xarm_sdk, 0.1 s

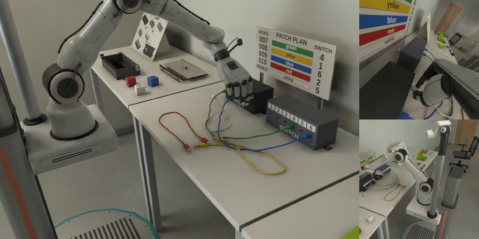R 737 -94 64, 17 -3 -98, -5 -100 2, 0, tips 22 51 176, 23 81 178, 9 64 88, -14 61 79, -31 59 72. Base. Camera -31 -1128 663, 36 81 -47, 89 -44 -7
arm.set_servo_cartesian([736.5, -94.3, 63.6, 179.0, -10.0, -2.7])
arm.set_gripper_position(2)
arm.move_thumb(22.1, 50.6, 176.4)
arm.move_index(22.6, 80.9, 178.0)
arm.move_middle(9.5, 63.7, 88.2)
arm.move_ring(-14.3, 61.1, 79.0)
arm.move_little(-31.2, 59.5, 71.8)
base.move(0.0, 0.0, 0.0)

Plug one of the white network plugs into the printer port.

arm.set_servo_cartesian([730.3, -94.2, 63.6, 179.0, -10.0, -2.6])
arm.set_gripper_position(0)
arm.move_thumb(24.6, 66.9, 170.7)
arm.move_index(25.1, 64.8, 172.0)
arm.move_middle(9.3, 64.1, 88.5)
arm.move_ring(-14.5, 60.6, 79.3)
arm.move_little(-30.4, 59.1, 72.3)
